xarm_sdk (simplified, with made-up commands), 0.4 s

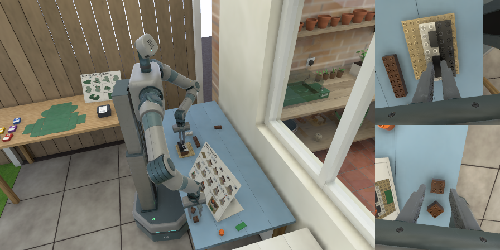R 261 -542 58, 0 0 -100, -99 -15 0, 50. L 224 108 81, 0 0 -100, -98 -17 0, 15. Base. Camera 238 -1368 1358, 2 80 -60, 99 -7 -7
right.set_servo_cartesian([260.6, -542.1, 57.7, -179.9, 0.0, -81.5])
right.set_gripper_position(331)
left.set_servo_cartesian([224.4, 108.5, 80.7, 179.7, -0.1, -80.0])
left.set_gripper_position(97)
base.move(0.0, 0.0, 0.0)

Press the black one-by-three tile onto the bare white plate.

right.set_servo_cartesian([260.6, -542.2, 57.6, -179.9, 0.0, -81.5])
left.set_servo_cartesian([224.5, 108.8, 72.9, 179.7, -0.1, -80.0])
left.set_gripper_position(0)
